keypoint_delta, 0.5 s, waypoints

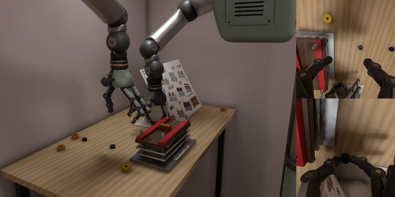R 27 394 1039, 3 100 9, -97 0 24, 16, tips 0 -19 145, 23 96 134, 0 15 146, -23 93 137. L -98 279 855, 0 100 -1, -86 0 51, 64, tips 0 47 145, 23 -102 129, 0 -35 147, -23 -98 133. Base. Camera 1250, 0 27 96, 100 2 0

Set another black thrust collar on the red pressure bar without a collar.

R518414479480499513507499493t500506498i500488507m500491497r500495503 L479528529513500493485501507t500491500i500500500m500506500r500495496 B500500500
